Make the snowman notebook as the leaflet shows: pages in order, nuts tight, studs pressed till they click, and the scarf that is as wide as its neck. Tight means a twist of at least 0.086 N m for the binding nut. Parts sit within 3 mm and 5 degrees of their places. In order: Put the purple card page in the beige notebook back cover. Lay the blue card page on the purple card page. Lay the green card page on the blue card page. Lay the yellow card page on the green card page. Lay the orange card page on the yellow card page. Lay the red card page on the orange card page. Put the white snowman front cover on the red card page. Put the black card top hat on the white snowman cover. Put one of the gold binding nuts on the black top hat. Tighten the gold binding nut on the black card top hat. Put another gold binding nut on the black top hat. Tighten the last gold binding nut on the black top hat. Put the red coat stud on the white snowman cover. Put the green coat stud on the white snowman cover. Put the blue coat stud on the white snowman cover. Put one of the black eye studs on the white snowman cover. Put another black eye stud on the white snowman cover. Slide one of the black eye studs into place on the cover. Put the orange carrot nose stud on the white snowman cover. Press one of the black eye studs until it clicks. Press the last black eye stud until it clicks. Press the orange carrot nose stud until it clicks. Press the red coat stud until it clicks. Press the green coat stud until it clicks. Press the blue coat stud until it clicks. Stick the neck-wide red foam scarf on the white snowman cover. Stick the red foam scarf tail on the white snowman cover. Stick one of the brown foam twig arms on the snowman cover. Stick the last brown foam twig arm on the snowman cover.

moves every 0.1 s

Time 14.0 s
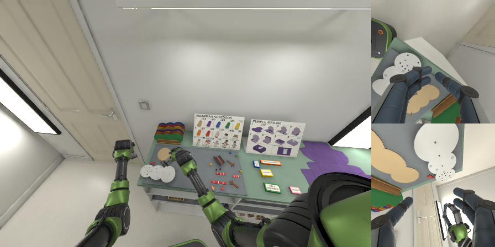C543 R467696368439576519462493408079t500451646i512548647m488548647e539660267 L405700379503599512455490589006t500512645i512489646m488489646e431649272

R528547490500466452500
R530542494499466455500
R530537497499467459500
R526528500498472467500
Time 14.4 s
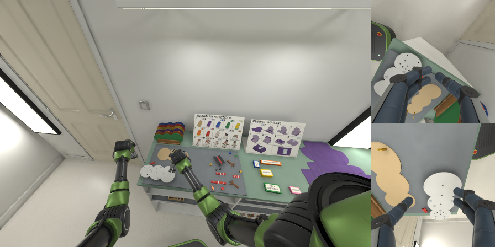C543 R475710366474596505492503400079t500451646i512548647m488548647e535658273 L406700379503599513458489590006t500512645i512489646m488489646e432650271

R520519501498479476500
R513510500499487486500
hold
R503501499
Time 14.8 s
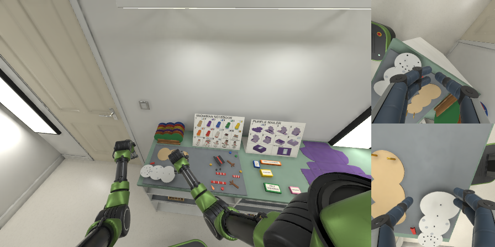C543 R482716366499600500516500401079t500451646i512548647m488548647e533657275 L406700379503599513458489590006t500512645i512489646m488489646e432650271

hold
hold
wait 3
R501499498 L501498499
hold
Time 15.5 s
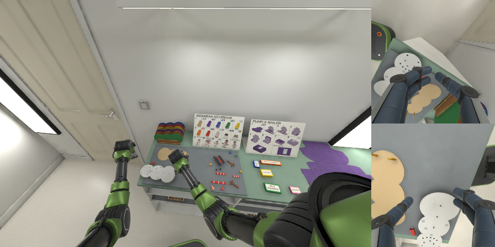C543 R482716366500600500516500401079t500451646i512548647m488548647e533657275 L406699379503599513458489590006t500512645i512489646m488489646e432650271

L501498498
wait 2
L501499499
hold
B500501499
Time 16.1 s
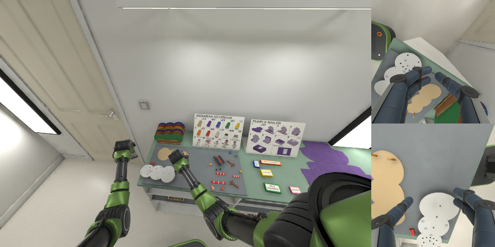C543 R482716366500600500516500401079t500451646i512548647m488548647e533657275 L406699379503599513458489590006t500512645i512489646m488489646e432650271

B504505493
B511512480
B520521465
B527529452
